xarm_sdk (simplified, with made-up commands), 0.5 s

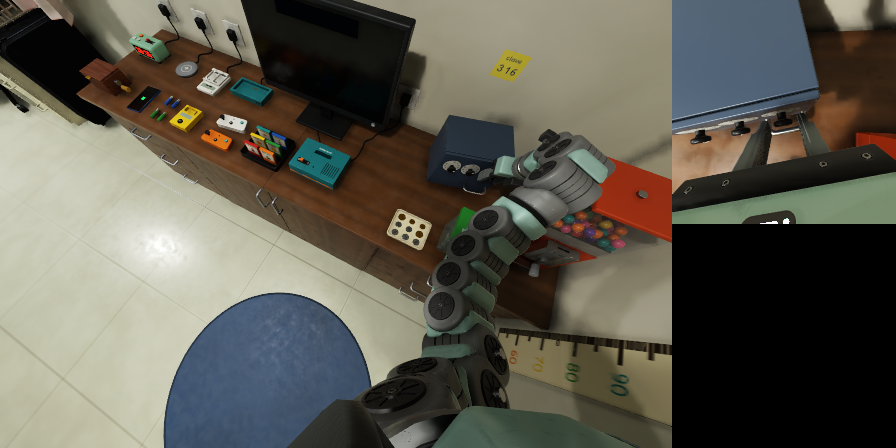R 248 -672 120, 25 -29 -92, -80 -59 -3, 40. Base. Camera 263 -36 741, 28 -23 -93, -64 -76 0
arm.set_servo_cartesian([247.8, -671.8, 120.1, -178.2, -22.3, -54.3])
arm.set_gripper_position(305)
base.move(0.0, 0.0, 0.0)

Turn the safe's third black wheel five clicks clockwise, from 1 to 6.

arm.set_servo_cartesian([248.4, -671.8, 119.3, -194.4, -21.5, -48.0])
base.move(0.1, 0.2, 0.0)
